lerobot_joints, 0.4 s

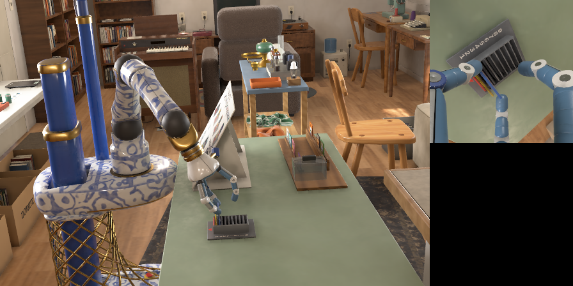R joints 81 38 14 77 16 50 -16, 336 -552 81, 43 -14 -89, 37 -87 32, 54, tips 0 -36 147, 28 16 146, -31 19 147. Torso joints 402. Base. Camera 212 -1922 721, 8 94 -32, 99 -10 -6
{"j1.pos": 80.8, "j2.pos": 38.4, "j3.pos": 14.1, "j4.pos": 76.9, "j5.pos": 16.4, "j6.pos": 50.2, "j7.pos": -16.4, "grip.pos": 38, "thumb_x.pos": 0.0, "thumb_y.pos": -36.0, "thumb_z.pos": 147.0, "index_x.pos": 28.2, "index_y.pos": 16.2, "index_z.pos": 146.2, "middle_x.pos": -31.1, "middle_y.pos": 18.9, "middle_z.pos": 146.7, "t1.pos": 402.3, "forward.pos": 0.0, "left.pos": 0.0, "turn_left.pos": 0.0}

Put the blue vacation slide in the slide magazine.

{"j1.pos": 80.8, "j2.pos": 45.2, "j3.pos": 13.7, "j4.pos": 67.5, "j5.pos": 16.9, "j6.pos": 58.7, "j7.pos": -14.6, "grip.pos": 35, "thumb_x.pos": 0.0, "thumb_y.pos": -33.8, "thumb_z.pos": 146.8, "index_x.pos": 27.5, "index_y.pos": 16.1, "index_z.pos": 146.4, "middle_x.pos": -29.4, "middle_y.pos": 16.2, "middle_z.pos": 146.2, "t1.pos": 402.3, "forward.pos": 0.1, "left.pos": -0.2, "turn_left.pos": 0.0}
